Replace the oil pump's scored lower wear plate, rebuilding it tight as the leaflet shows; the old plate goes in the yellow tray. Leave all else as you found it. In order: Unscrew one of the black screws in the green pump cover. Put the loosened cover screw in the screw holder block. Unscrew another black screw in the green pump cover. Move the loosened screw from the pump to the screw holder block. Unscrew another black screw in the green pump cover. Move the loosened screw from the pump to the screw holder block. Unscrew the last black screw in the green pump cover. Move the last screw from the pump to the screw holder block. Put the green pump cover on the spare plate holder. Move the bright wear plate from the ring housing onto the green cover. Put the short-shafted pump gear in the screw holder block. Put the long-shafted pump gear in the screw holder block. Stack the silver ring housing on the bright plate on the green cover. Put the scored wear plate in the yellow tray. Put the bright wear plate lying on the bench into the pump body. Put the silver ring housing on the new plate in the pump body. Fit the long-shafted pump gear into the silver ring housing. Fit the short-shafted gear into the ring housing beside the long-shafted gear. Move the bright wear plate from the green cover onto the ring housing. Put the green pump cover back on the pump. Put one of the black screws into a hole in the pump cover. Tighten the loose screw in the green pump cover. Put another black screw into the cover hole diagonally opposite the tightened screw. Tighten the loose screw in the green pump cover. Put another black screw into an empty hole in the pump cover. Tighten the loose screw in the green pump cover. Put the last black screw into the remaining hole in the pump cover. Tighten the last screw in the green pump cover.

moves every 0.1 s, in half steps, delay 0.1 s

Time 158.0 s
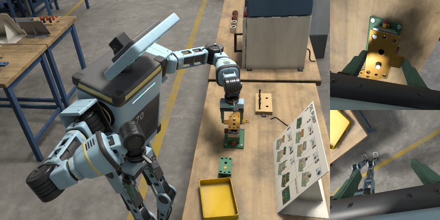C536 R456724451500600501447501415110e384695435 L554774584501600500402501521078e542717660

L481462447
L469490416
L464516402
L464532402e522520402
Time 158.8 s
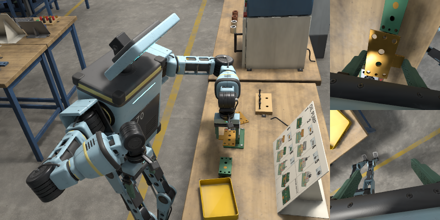C536 R456724451500600501447501415110e385696434 L543776552500600500402500521078e550722628

L469552420e487530419
L476550435
L486546461
L493538482
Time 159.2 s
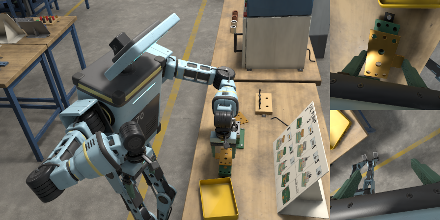C536 R456724450500600501447501415110e385695435 L536787535500600500402500521078e548729610

L498530494
L500522500
L500510500
L500502500
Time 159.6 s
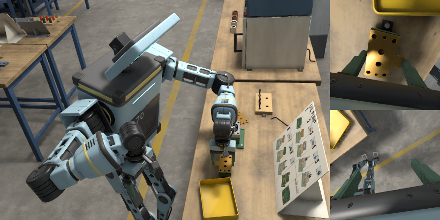C536 R456724451500600501447501415110e385695435 L536794532500600500402500521078e547732608

hold
hold
L500502500500500502513
L500498502
L502478504
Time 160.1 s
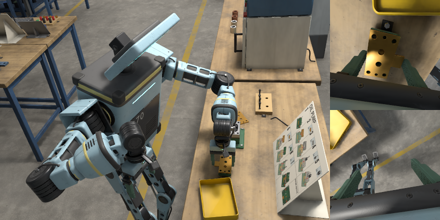C536 R456724451500600501447501415110e385696435 L536795532500600500402500521086e547733608

L505458510
L514448531
L525446555
L532448572
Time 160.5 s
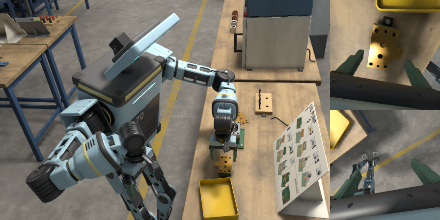C536 R456724450500600501447501415110e385696435 L537787535500600500402500521091e548729612

L535452578e511466579
L535454580e507464582
L535456580
L537458582
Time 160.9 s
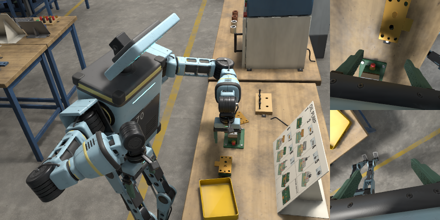C536 R456724451500600501447501415110e385696435 L544776552500600499402500521091e550722629

L537458582
L537468584
L537482580
L528514560
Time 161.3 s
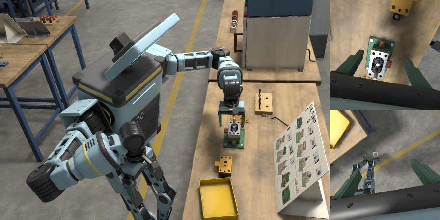C536 R456724451500600501447501415110e385696434 L553767573500600500402500521091e546716651

L516544537
L509550517
L504538504
L500520500
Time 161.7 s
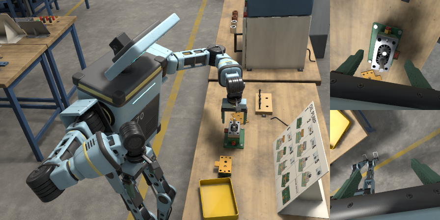C536 R456724451500600501447501415110e385696434 L556774580500600500402500521091e544718656

hold
L500502500
hold
hold
